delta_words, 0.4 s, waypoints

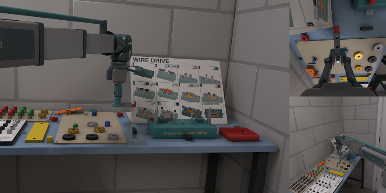R -91 245 1130, 0 100 0, 19 0 -98, 15. Base. Camera 331, 1 19 98, 100 -6 0

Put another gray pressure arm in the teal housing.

R right 158 up 20 near 18 tipaway 0 close 7
